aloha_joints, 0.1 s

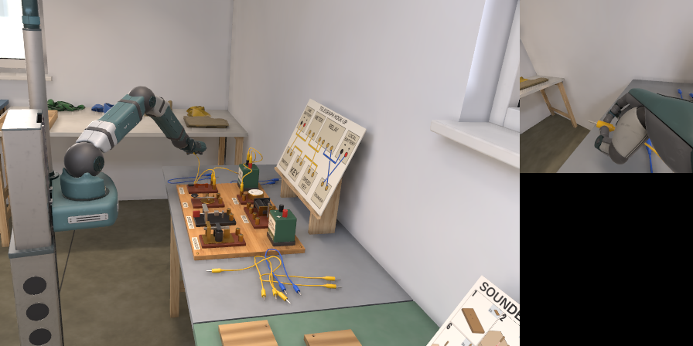R joints -47 59 74 -13 60, 576 608 90, -1 75 -66, 100 6 5, 1, tips 18 35 106, 19 56 108, 7 46 62. Torso joints 649. Base. Camera 0 -1443 755, 39 86 -33, 92 -39 7
[-0.820, 1.031, 1.285, -0.222, 1.043, 0.01, 0.018, 0.035, 0.106, 0.019, 0.056, 0.108, 0.007, 0.046, 0.062, 0.649, 0.000, 0.000, 0.000]

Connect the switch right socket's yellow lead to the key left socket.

[-0.793, 0.882, 1.430, -0.217, 0.901, 0.00, 0.020, 0.053, 0.096, 0.023, 0.039, 0.096, 0.007, 0.046, 0.062, 0.649, 0.000, 0.000, 0.000]
